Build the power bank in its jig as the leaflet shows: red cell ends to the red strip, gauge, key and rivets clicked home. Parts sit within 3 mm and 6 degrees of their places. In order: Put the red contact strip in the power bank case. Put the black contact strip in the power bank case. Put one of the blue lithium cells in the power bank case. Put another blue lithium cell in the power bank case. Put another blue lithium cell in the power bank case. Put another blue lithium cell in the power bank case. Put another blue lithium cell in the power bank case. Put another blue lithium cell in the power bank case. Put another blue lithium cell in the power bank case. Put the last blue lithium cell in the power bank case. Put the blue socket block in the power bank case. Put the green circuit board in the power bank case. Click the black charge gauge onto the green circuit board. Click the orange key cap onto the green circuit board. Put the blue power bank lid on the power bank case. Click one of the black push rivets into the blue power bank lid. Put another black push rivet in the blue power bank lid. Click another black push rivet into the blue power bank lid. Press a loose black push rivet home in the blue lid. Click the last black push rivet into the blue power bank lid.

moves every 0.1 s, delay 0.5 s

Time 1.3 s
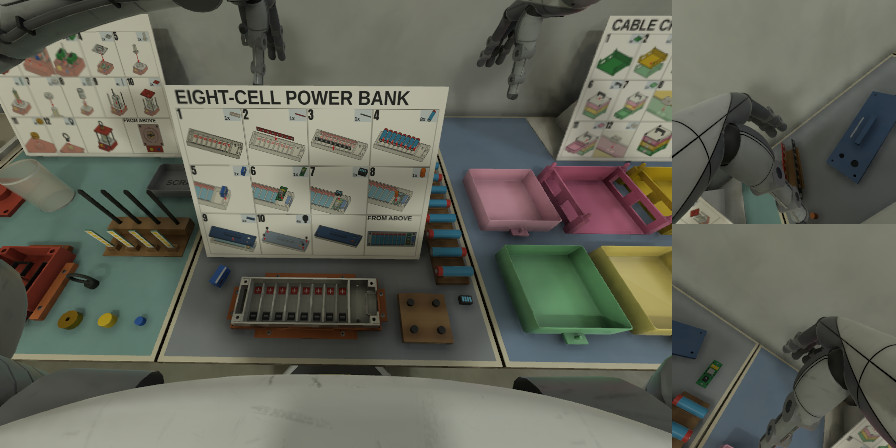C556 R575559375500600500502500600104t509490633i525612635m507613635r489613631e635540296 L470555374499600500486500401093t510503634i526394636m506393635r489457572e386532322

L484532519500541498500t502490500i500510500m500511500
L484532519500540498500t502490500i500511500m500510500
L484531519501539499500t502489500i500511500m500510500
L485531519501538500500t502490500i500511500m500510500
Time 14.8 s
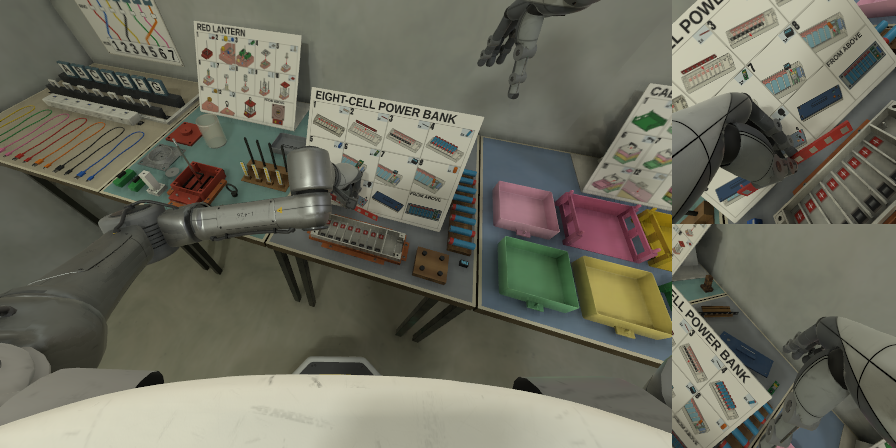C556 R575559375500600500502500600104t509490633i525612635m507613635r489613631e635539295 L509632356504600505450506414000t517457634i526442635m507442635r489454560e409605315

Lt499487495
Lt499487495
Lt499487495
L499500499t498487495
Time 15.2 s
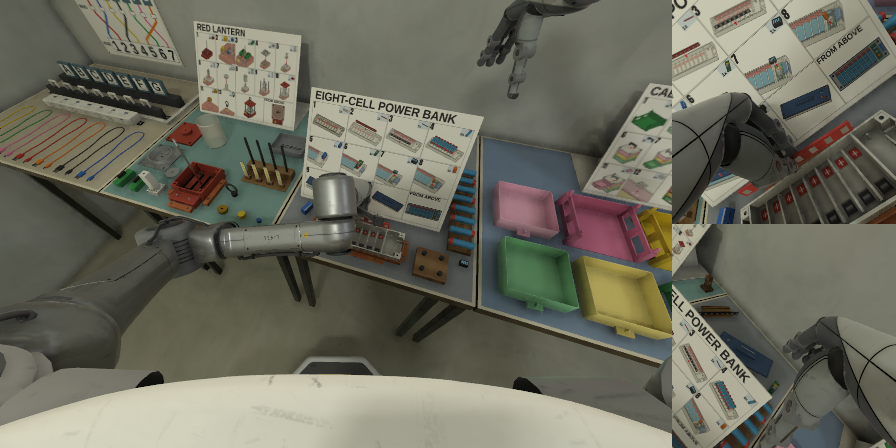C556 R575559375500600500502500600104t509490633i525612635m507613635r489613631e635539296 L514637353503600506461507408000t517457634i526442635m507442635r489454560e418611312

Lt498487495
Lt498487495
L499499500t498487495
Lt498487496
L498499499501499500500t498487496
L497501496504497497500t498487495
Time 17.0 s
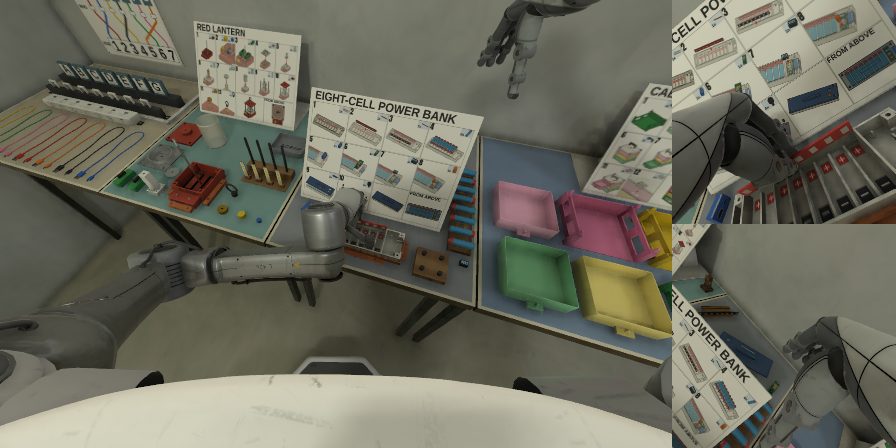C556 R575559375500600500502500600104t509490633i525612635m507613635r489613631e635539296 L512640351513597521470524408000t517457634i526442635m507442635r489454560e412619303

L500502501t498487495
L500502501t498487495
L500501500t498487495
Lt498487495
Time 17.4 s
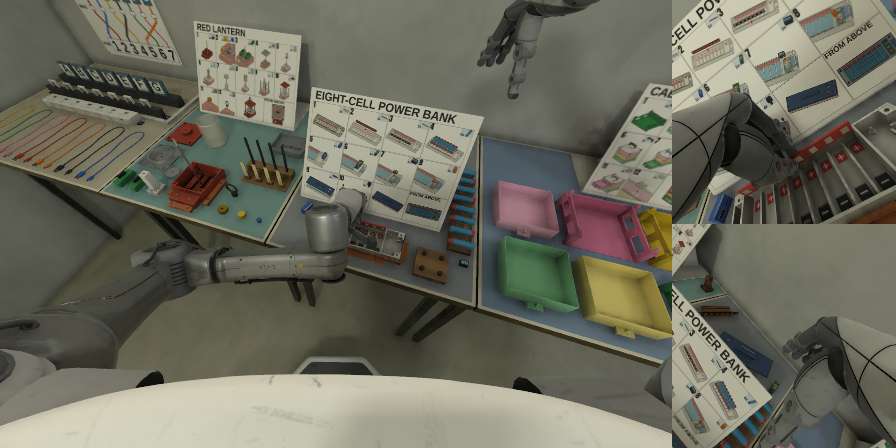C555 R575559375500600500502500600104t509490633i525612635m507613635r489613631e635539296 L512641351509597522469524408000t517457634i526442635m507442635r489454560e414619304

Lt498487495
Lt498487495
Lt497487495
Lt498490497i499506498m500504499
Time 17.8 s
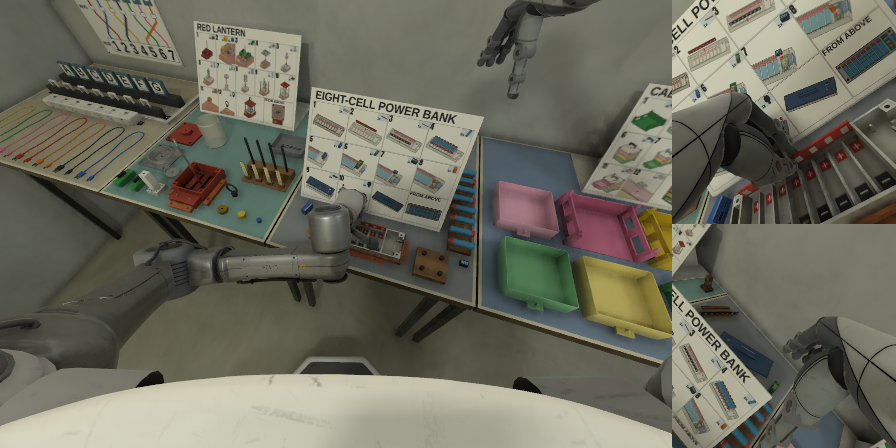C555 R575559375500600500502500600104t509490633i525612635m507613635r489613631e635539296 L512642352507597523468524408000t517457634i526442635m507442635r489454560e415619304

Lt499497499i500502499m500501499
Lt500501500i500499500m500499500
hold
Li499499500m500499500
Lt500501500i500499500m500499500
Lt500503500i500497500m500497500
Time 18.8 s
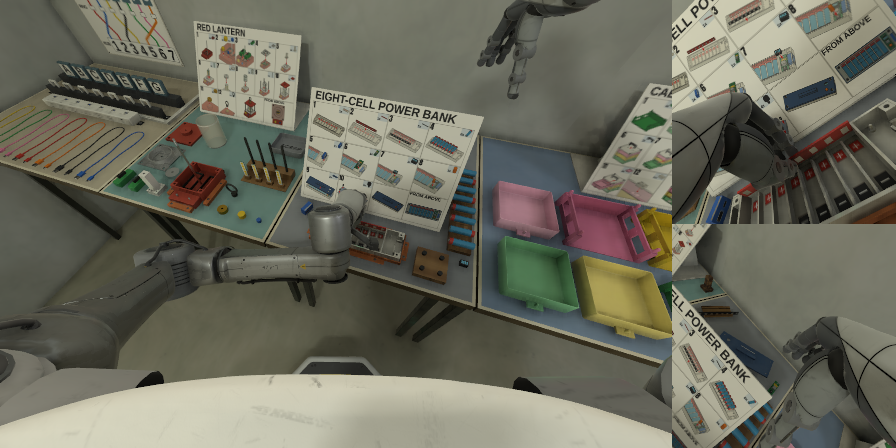C556 R575559375500600500502500600104t509490633i525612635m507613635r489613631e635539296 L512643352507597523468524408002t517459634i526441636m507440635r489454560e415619304

L499492500499500501500r500501506e501494507
L500486500497500501500r500500504e503490512
L500482501493500502500r500500503
L500482501490500503500
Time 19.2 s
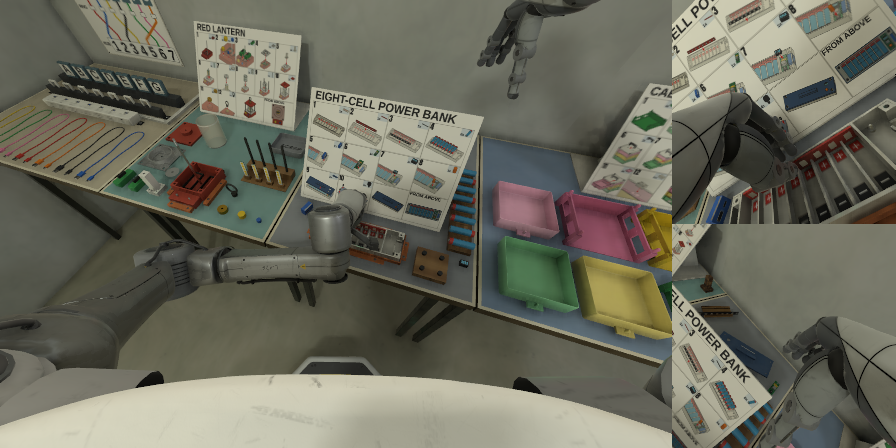C556 R575559375500600500502500600104t509490633i525612635m507613635r489613631e635539296 L512643352507597523468524408007t517461634i526438636m507437635r489454560e415619304

L500487500493500502500
hold
hold
hold
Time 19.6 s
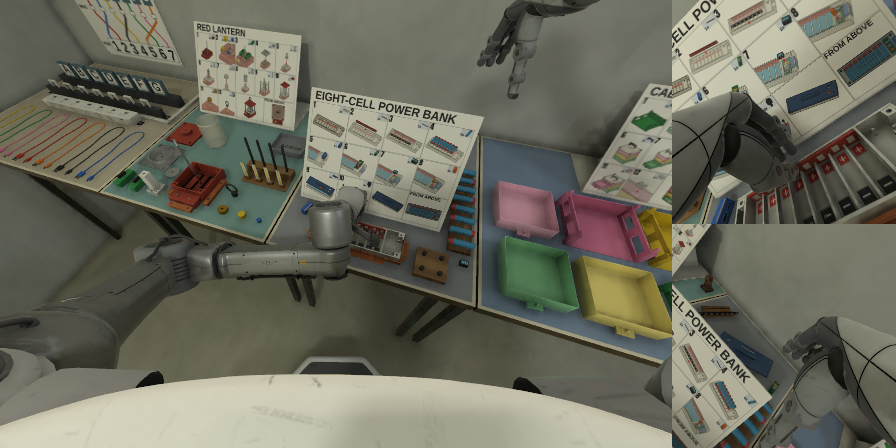C555 R575559375500600500502500600104t509490633i525612635m507613635r489613631e635539296 L512640352507598521468522408009t516462634i526437636m507437635r489456569e415617306

L499494499
L499490499
L499492499
hold
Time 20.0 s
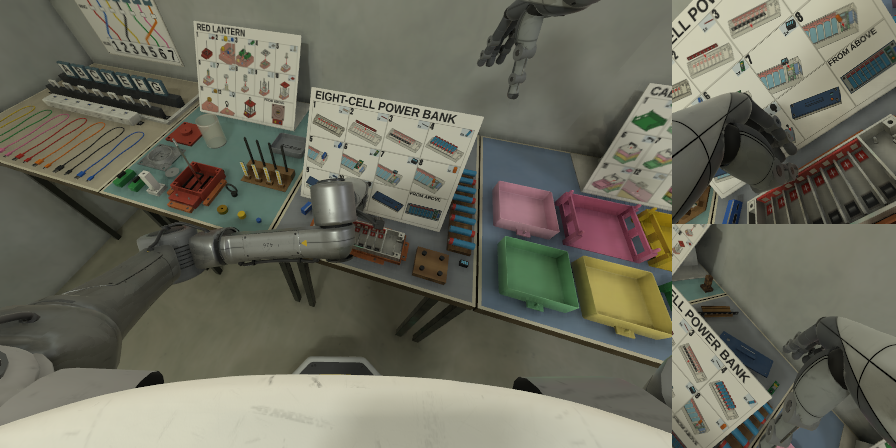C556 R575559375500600500502500600104t509490633i525612635m507613635r489613631e635539296 L512635352504599511468512406009t516462634i526437636m507437635r489457571e418614310

L499499499
hold
hold
R499496499e499498502 L499496499e500495501
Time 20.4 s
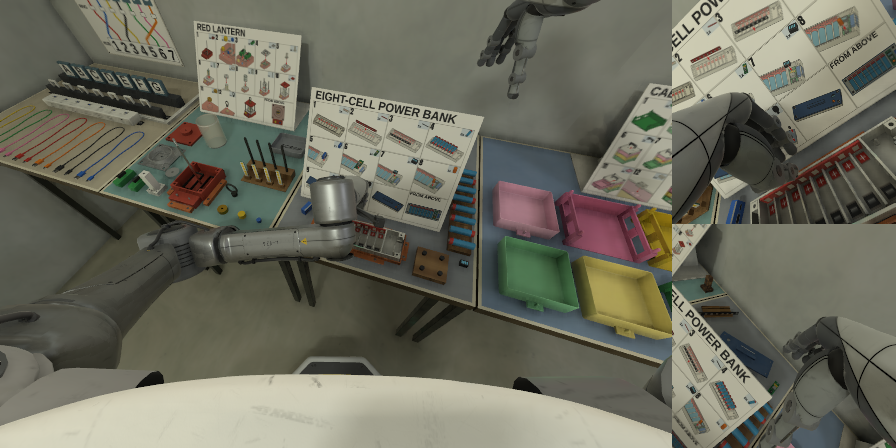C556 R575559375500600500502500600104t509490633i525612635m507613635r489613631e635539296 L512633352504599511468512406009t516462634i526437636m507437635r489457571e418613311

R499490499e499493502 L499491499e500490502
R499485498e499487502 L499485499e501485501
R498480498e499482502 L499480499e501481501
R498475499e498479503 L499475499e502478502
R499473499e498479503 L499474499e502478502
R499476499e499480502 L500477499e501479501
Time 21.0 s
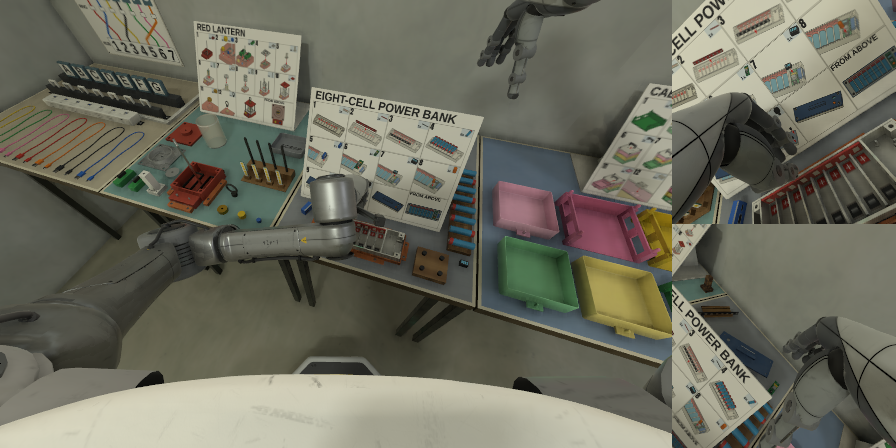C556 R575559375500600500502500600104t509490633i525612635m507613635r489613631e635539296 L512632352504599511468512406009t516462634i526437636m507437635r489457571e418613311

R499479499e499481502 L500479499e501479501
R499479498e499482502 L499479499e500480501
R499480498e499482502 L499480499e500480500
R498479499e499481502 L499479499e500479500
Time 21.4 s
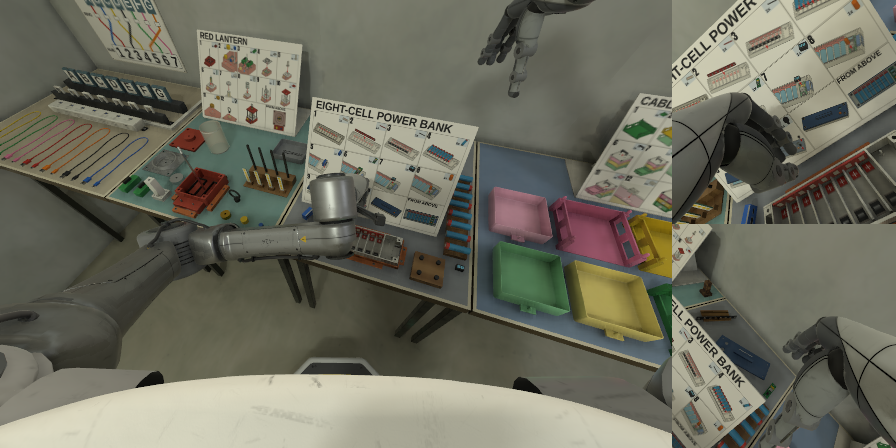C556 R575558375500600500502500600104t509490633i525612635m507613635r489613631e635539296 L512631352504599512468512406009t516462634i526437636m507437635r489457571e418612312

R498478499e499480502 L499478499e500479500
R499479498e499481502 L499480499e500480500
R499479498e499481501 L499480499e500480500
R499479499e499481502 L499479499e500479501
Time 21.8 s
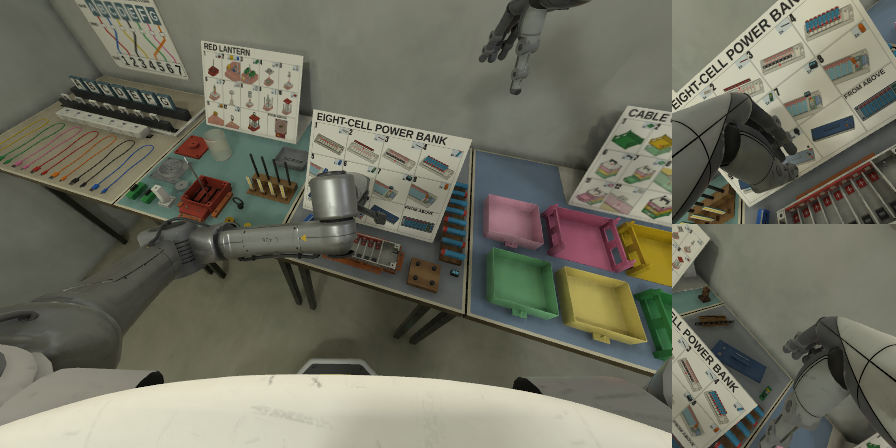C556 R575557375500600500502500600104t509490633i525612635m507613635r489613631e635538296 L513630352504599512468512406009t516462634i526437636m507437635r489457571e419612312

R499479499e499481502 L499479499e500479501
R499480499e499482502 L499480499e500480500
R498480499e499482502 L499480499e500480500
R498479498e499481502 L499479499e500480500
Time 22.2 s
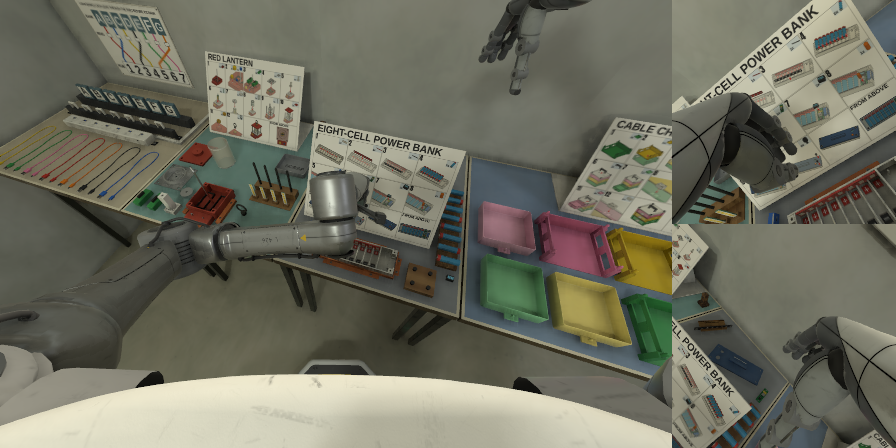C556 R575557375500600500502500600104t509490633i525612635m507613635r489613631e635539296 L513631352504599512468512406009t516462634i526437636m507437635r489457571e419612312

R499478498e499480502 L499478499e500479501
R499479498e499482502 L499480498e500480500
R499484499e499484501 L499485499e499481498
R498491499e499490501 L499491499e499487498
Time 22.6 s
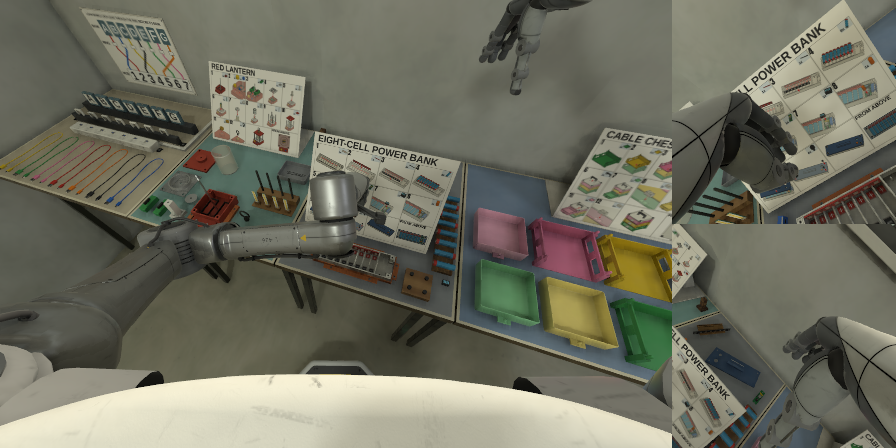C556 R575557375500600500502500600104t509490633i525612635m507613635r489613631e635537296 L513631352504599512468512406009t516462634i526437636m507437635r489457571e419611312

hold
hold
R499498499
hold
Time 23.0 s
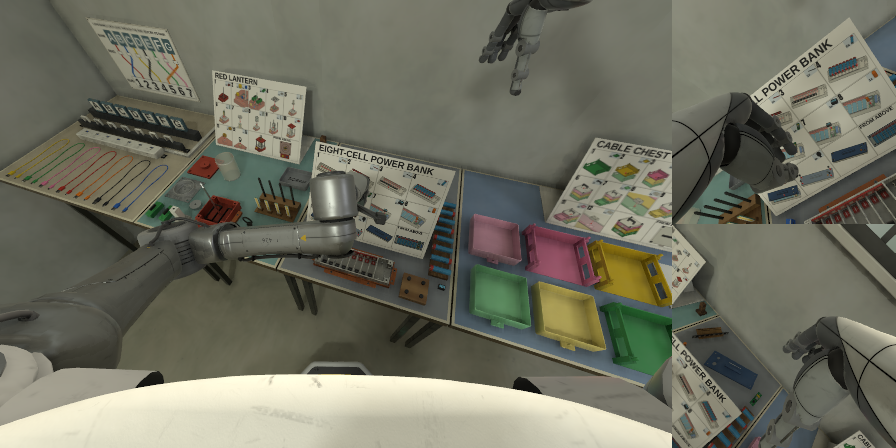C556 R575557375500600500502500600104t509490633i525612635m507613635r489613631e635539296 L513631352504599512468512406009t516462634i526437636m507437635r489457571e419612312

hold
B500501499
B501504493
B502510484
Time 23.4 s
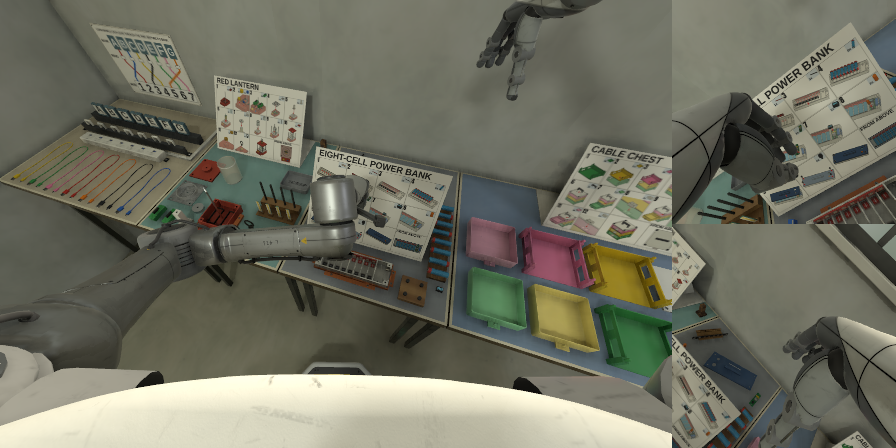C555 R575559375500600500502500600104t509490633i525612635m507613635r489613631e635540295 L513633352504599511468512406009t516462634i526437636m507437635r489457571e418613311

B504517474
B506523465
B507528457
B508532448
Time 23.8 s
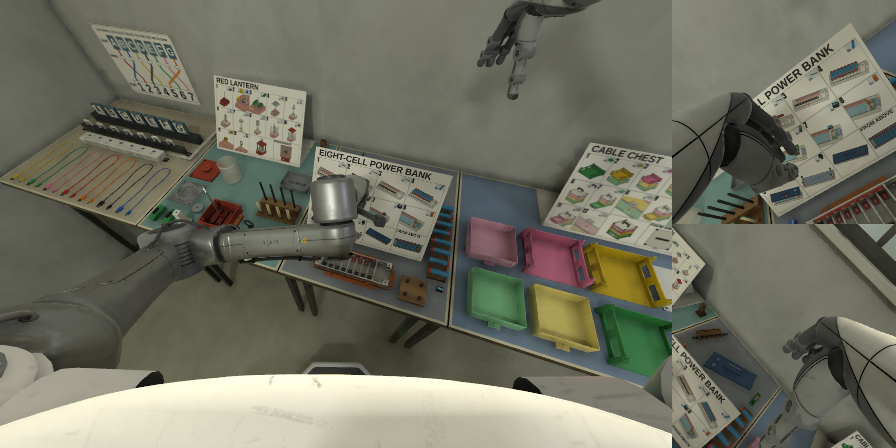C556 R575559375500600500502500600104t509490633i525612635m507613635r489613631e635539296 L512632352504599512468512406009t516462634i526437636m507437635r489457571e418613311

L499499499 B510537441
B511541435
B512544430
B514547425
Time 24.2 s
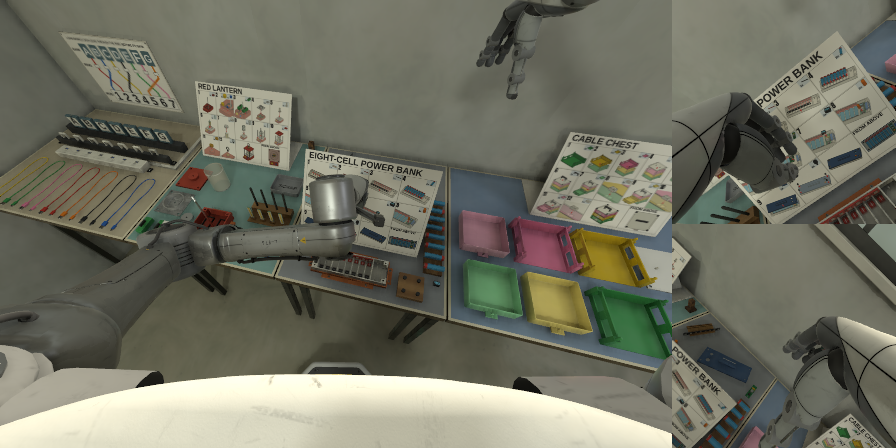C555 R574559375500600500502500600104t509490633i525612635m507613635r489613631e635539298 L512632352504599512468512406009t516462634i526437636m507437635r489457571e417613310

B515549422
B515550420
B514550419
B514550419
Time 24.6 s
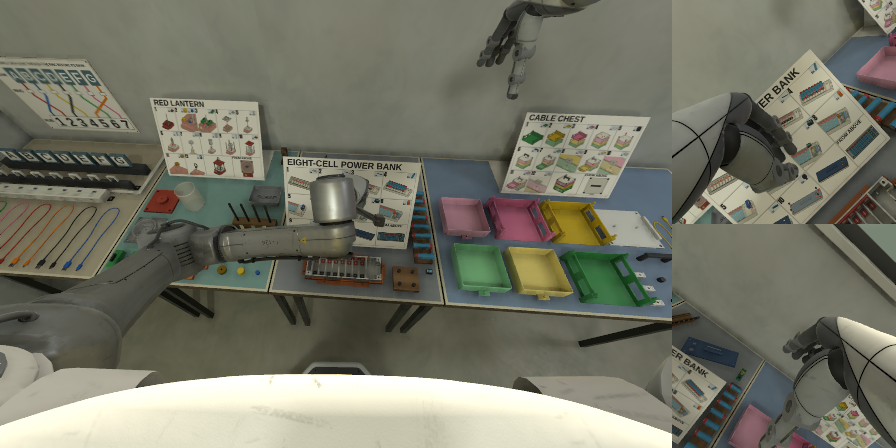C555 R575559375500600500502500600104t509490633i525612635m507613635r489613631e635539299 L512632352504599512468512406009t516462634i526437636m507437635r489457571e418613309

B514549421
B514548423
B513546428
B512543433
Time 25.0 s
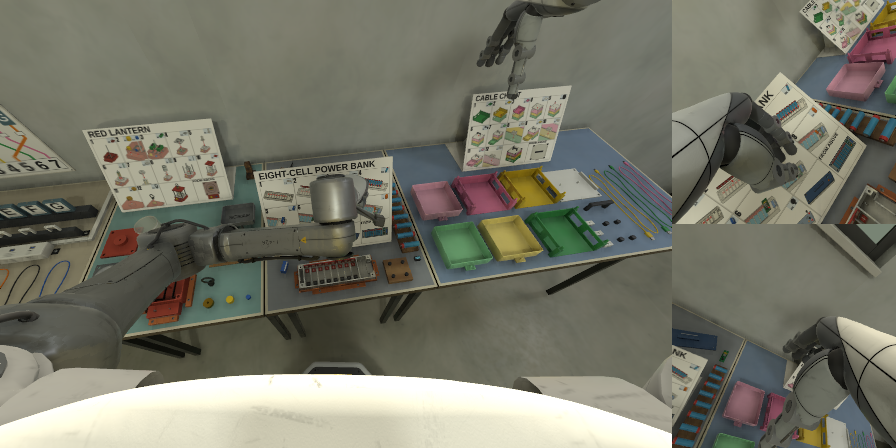C555 R575559375500600500502500600104t509490633i525612635m507613635r489613631e635540299 L512632352504599511468512406009t516462634i526437636m507437635r489457571e418613308

B511539438
B510534445
B508529453
B506524461
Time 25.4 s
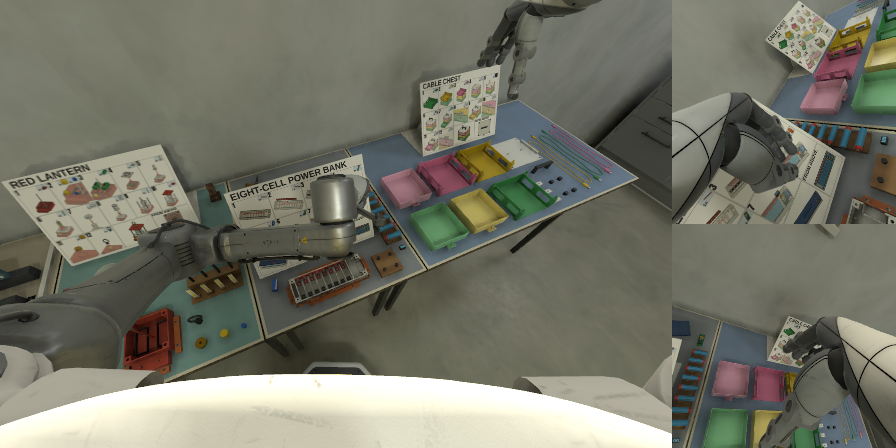C555 R575559375500600500502500600104t509490633i525612635m507613635r489613631e636540299 L513632352504599512468512406009t516462634i526437636m507437635r489457571e418613309

B504519470
B503513479
B502507489
hold
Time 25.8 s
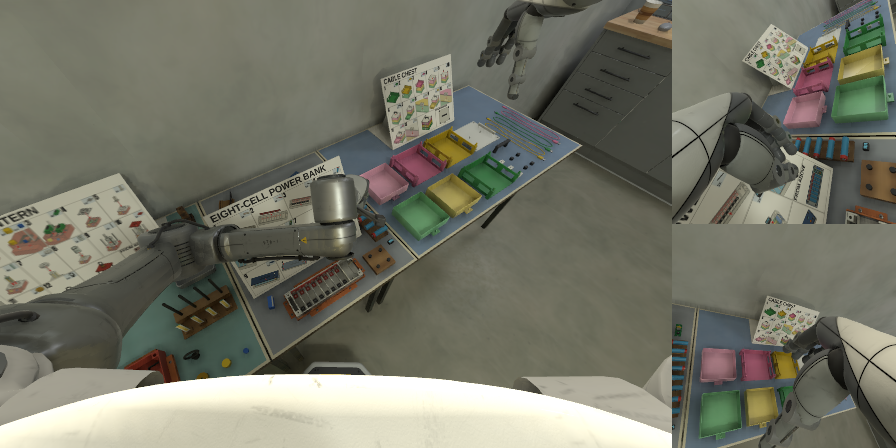C556 R575559375500600500502500600104t509490633i525612635m507613635r489613631e636540297 L513632352504599511468512406009t516462634i526437636m507437635r489457571e419613309

hold
hold
hold
hold
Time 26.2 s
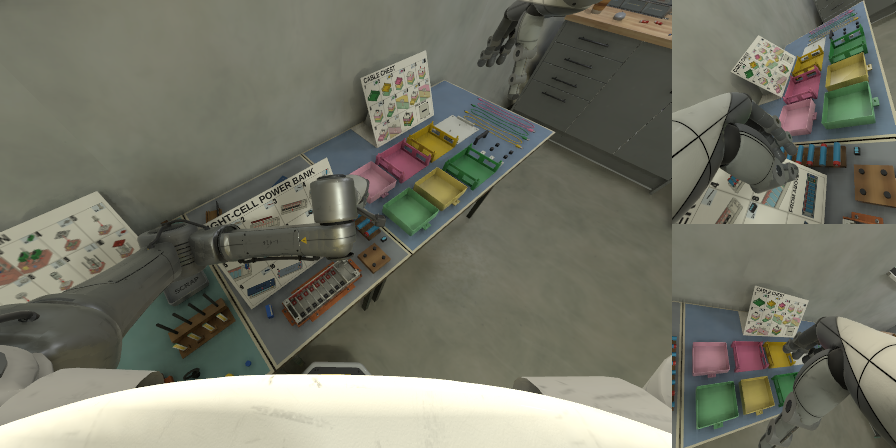C555 R575559375500600500502500600104t509490633i525612635m507613635r489613631e636539296 L513632352504599512468512406009t516462634i526437636m507437635r489457571e419613311

hold
hold
hold
hold
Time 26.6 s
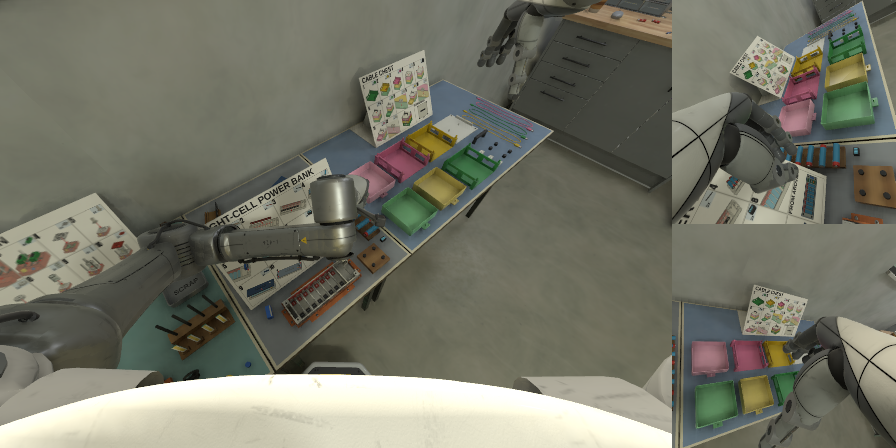C556 R575559375500600500502500600104t509490633i525612635m507613635r489613631e635539295 L512632352504599512468512406009t516462634i526437636m507437635r489457571e418613311

L499491499t500503500i500498500m500497500
L497483499
L488477502499502500500
L477476505499505500500
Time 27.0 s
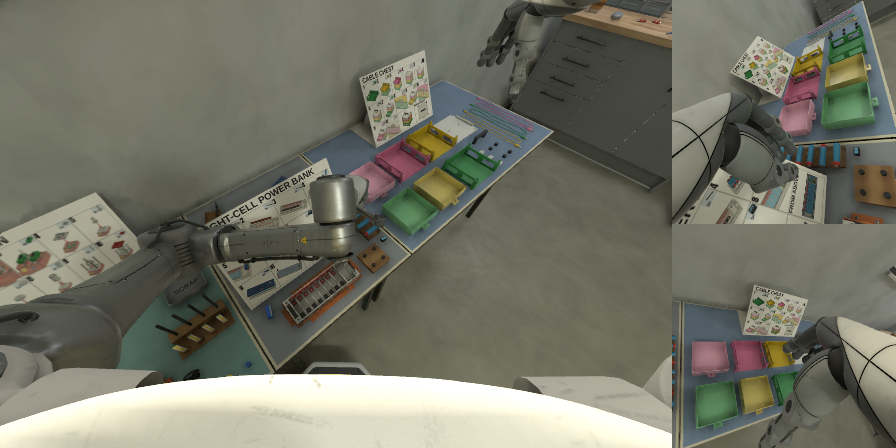C556 R575559375500600500502500600104t509490633i525612635m507613635r489613631e635539295 L512632352504599512468512406009t516462634i526437636m507437635r489457571e418613311

L461479509498509501500
L448483512497512501500e443474495
L441488513497513501500e437470488
L440492514497513501500e439469482
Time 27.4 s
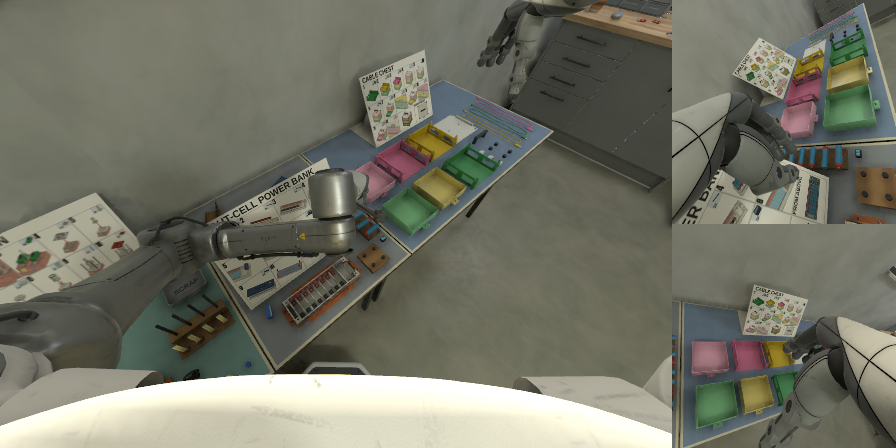C556 R575559375500600500502500600104t509490633i525612635m507613635r489613631e635539295 L512628352504599511467512406014t516465634i526435636m507434635r489457571e418612312

L441494514497513502500
L441495515497513502500
L441497515497513502500
L441498515497513502500
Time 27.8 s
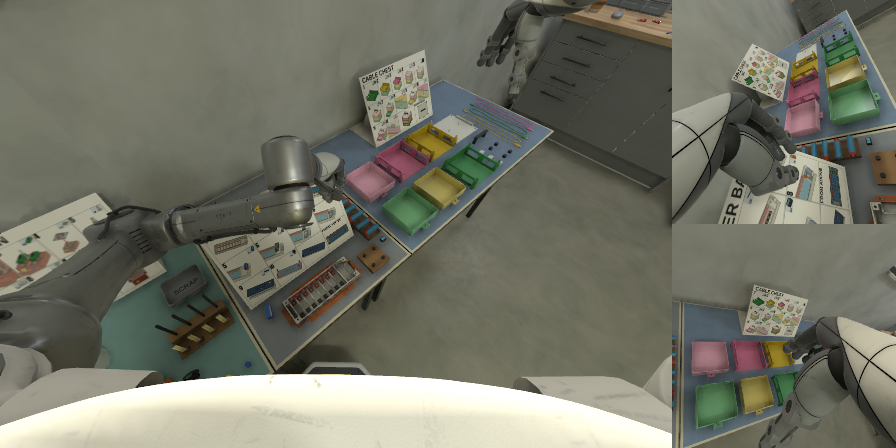C556 R575559375500600500502500600104t509490633i525612635m507613635r489613631e635539295 L494620357504600508454509412014t516465634i526435636m507434635r489457571e402603312

L441498515497512502500
L441499514497512502500
L441503514498513502500
L443506514498513502500
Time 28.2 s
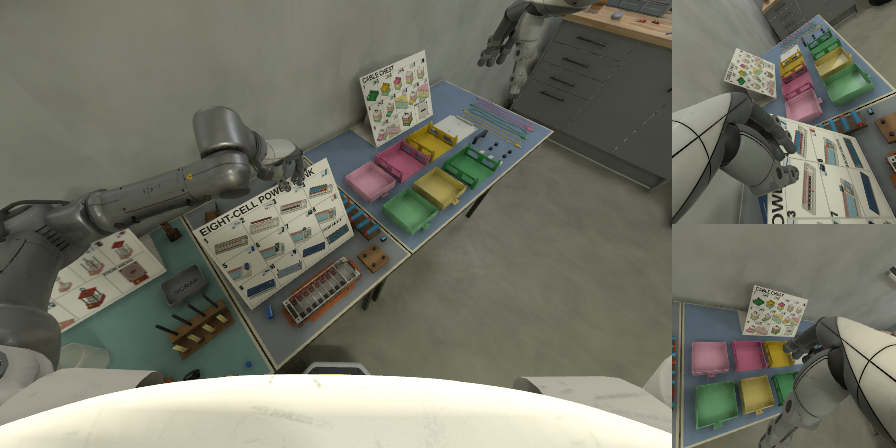C556 R575559375500600500502500600104t509490633i525612635m507613635r489613631e636539295 L472618363502600504439504421014t516465634i526435636m507434635r489457571e377589304

L445511513498512503500
L448515513498512503500
L451521512498511503500
L454526510499510503500
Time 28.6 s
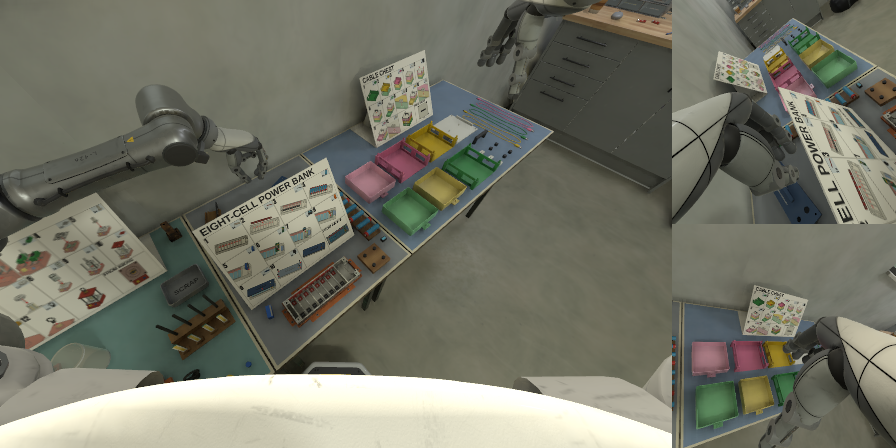C556 R575559375500600500502500600104t509490633i525612635m507613635r489613631e636539295 L447618370499600499425498434014t516465634i526435636m507434635r489457571e363574294

L459532509499510503500
L464536508499509503500
L471540506500507503500
L475544505500505503500
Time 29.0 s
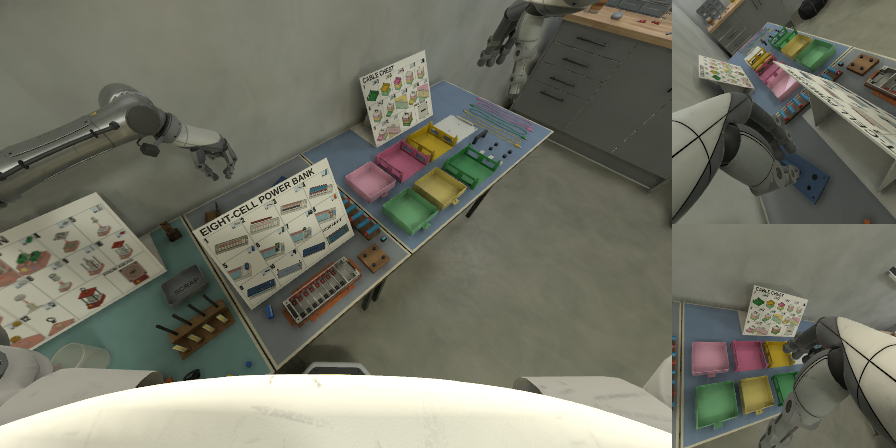C556 R575559375500600500502500600104t509490633i525612635m507613635r489613631e636539295 L420624377495600497413494452014t516465634i526435636m507434635r489457571e359567291

L481546504500504502500
L486547503500504502500
L490547501
L493547501501502502500
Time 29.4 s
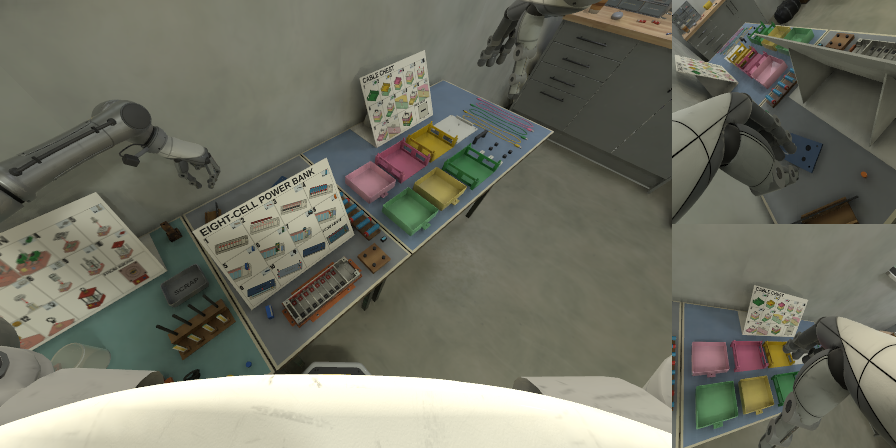C556 R575559375500600500502500600104t509490633i525612635m507613635r489613631e636539295 L402639381492600496407491464014t516465634i526435636m507434635r489457571e361572293

L496546500e523521514
L499543499
L501533499
L502523499
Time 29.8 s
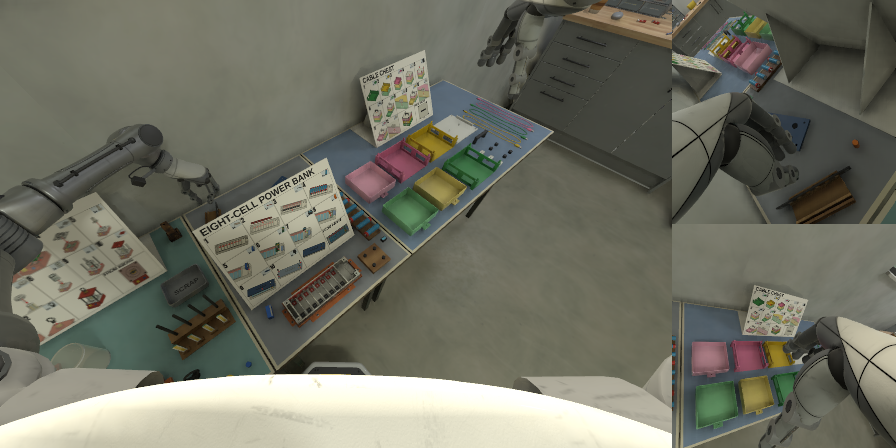C556 R575559375500600500502500600104t509490633i525612635m507613635r489613631e636539295 L395657383490599496405489470014t516465634i526435636m507434635r489457571e367582296

L501511499
hold
hold
hold
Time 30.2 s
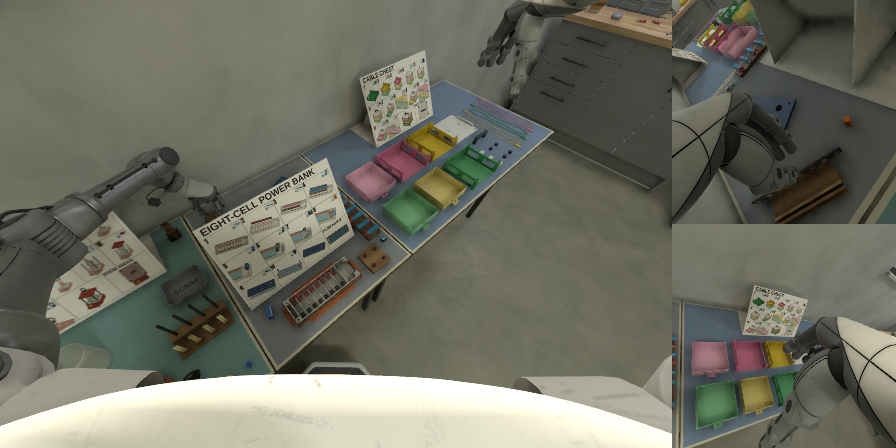C556 R575559375500600500502500600104t509490633i525612635m507613635r489613631e636539295 L392679383489599496405488471014t516465634i526435636m507434635r489457571e376591301

hold
hold
L502498499
hold
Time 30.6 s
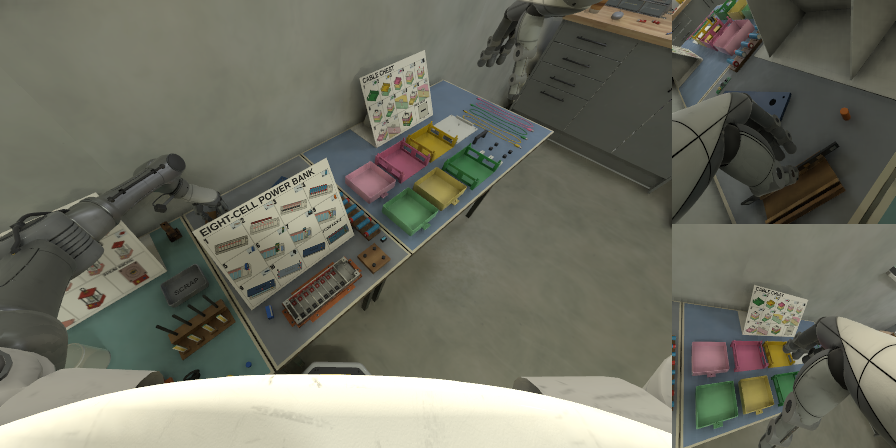C556 R575559375500600500502500600104t509490633i525612635m507613635r489613631e636539295 L392684384488599497405488471014t516465634i526435636m507434635r489457571e380595302

hold
hold
L500505496500502500500
L499511493500503500500
L500513494
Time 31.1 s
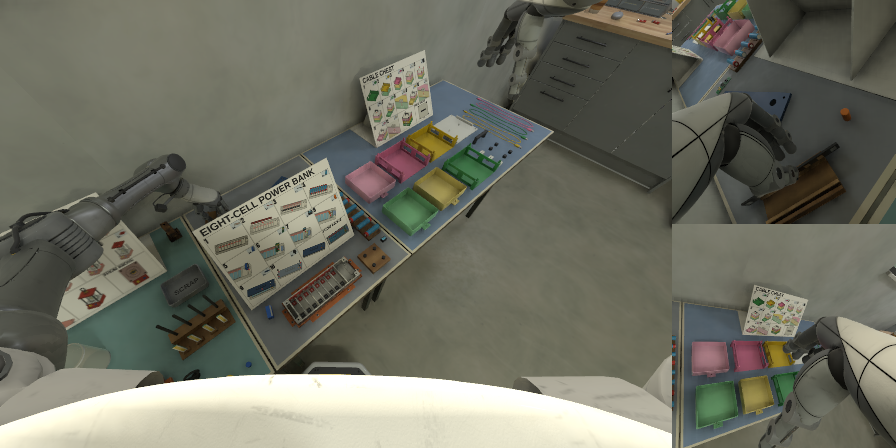C556 R575559375500600500502500600104t509490633i525612635m507613635r489613631e636539295 L393683384488599497405488471014t516465634i526435636m507434635r489457571e380595302

L500512497
L501511498
L500508498
hold
L501500498
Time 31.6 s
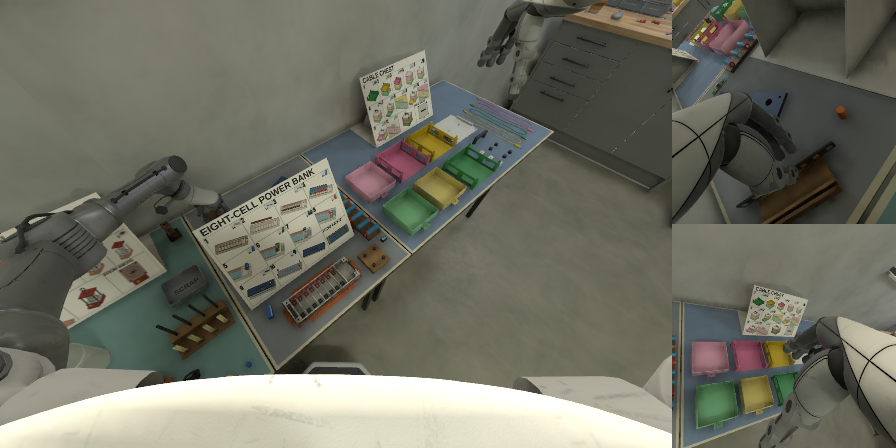C556 R575559375500600500502500600104t509490633i525612635m507613635r489613631e636539295 L392686383488599497404488474014t516465634i526435636m507434635r489457571e381596302

hold
hold
Lt500498500i499502500m500501500
Lt501495500i499506500m500505500
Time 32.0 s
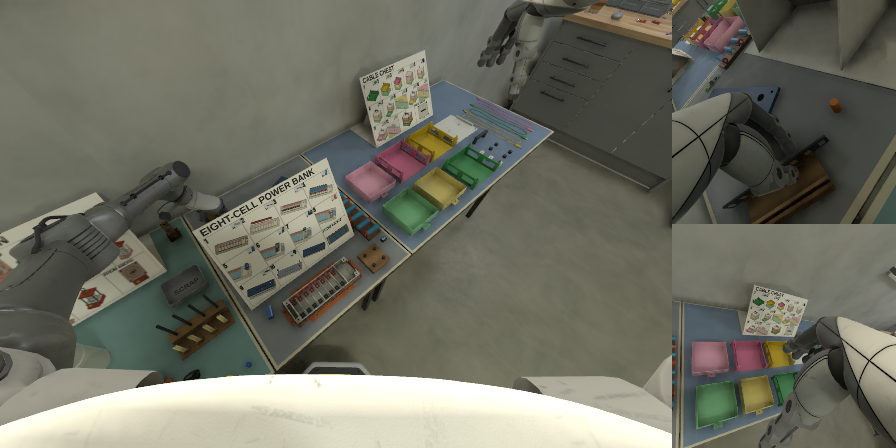C556 R575559375500600500502500600104t509490633i525612635m507613635r489613631e636539295 L392691382488599497404488474014t516465634i526435636m507434635r489457571e384598304

Lt501495500i500506500
Lt501495500i500506500m500505500
Lt501496500i500506500m500505500
Lt501496500m500505500
Lt500499500i500503499m500501500
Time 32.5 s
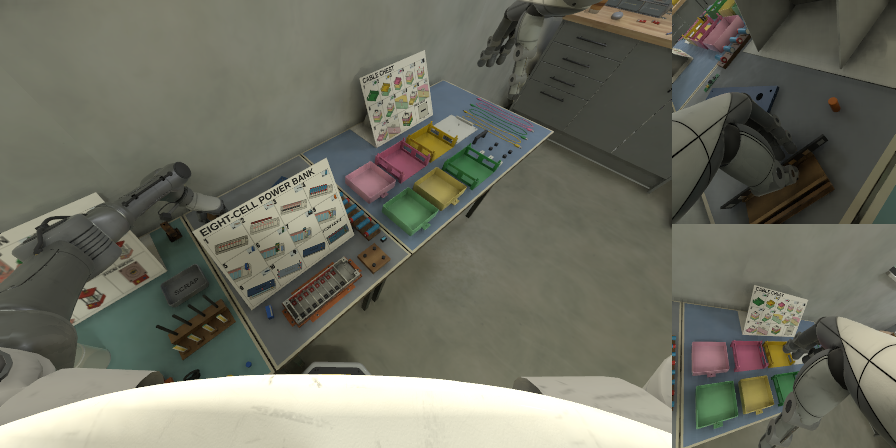C556 R575559375500600500502500600104t509490633i525612635m507613635r489613631e636539295 L392692382488599497404488474014t516465634i526435636m507434635r489457571e385598304

Lt501493498i499505498m500501499r500500499
Lt501487495i498507497m500504497r500500497
Lt502483493i497508496m499506496
Lt501485494r500500497
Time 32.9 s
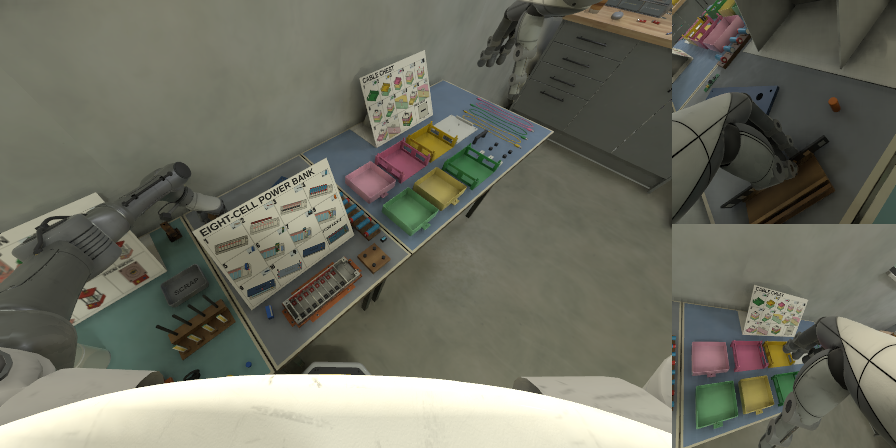C556 R575559375500600500502500600104t509490633i525612635m507613635r489613631e636539295 L392692382488599497404488474003t517459634i526441636m507440635r489457571e385598304

Lt501485495i498509497m499507497r500500497
Lt501485495i498510497r500500497
Lt501485495r500499497
Lt501485494r500499497
